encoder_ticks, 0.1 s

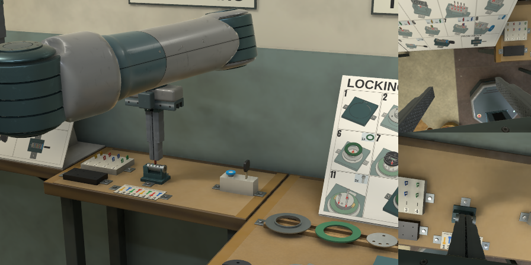R joints 92 24 -102 78 -86 79 -121, 700 -138 64, 0 0 -100, -9 -100 0, 1. L joints 115 44 -98 95 -72 97 -129, 613 272 306, 0 0 -100, 0 -100 0, 128. Torso joints 666. Camera -634 -754 590, 89 34 -31, 35 -94 -2
3090,2324,888,2941,1066,2948,670,1,3352,2543,929,3128,1232,3152,584,128,666

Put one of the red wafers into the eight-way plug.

3089,2321,888,2939,1065,2947,666,0,3352,2544,929,3128,1232,3152,583,128,666
